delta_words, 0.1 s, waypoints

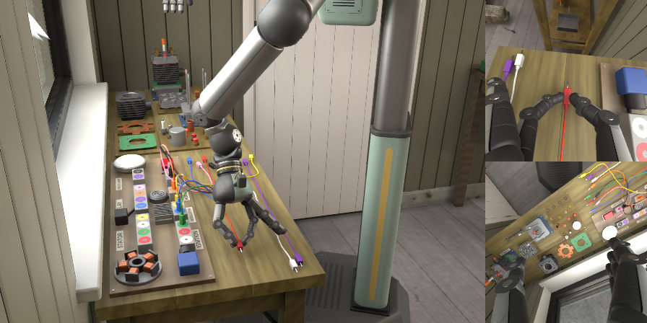R -189 232 1640, 0 100 0, -24 0 -97, 126, tips 0 -75 145, 23 74 147, 0 74 147, -23 74 147. L -13 646 965, 14 78 -61, -97 -2 -24, 6, tips 0 14 145, 23 -96 135, 0 -10 147, -23 -100 132. Base. Camera 686, 0 43 90, 100 1 0

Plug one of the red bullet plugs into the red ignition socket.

R right 1 away 1 tipaway 0 L left 19 up 55 away 4 tipaway 24 ccw 10 tipleft 8 close 6t500482491i500507505m500529483r500509507 B501500500
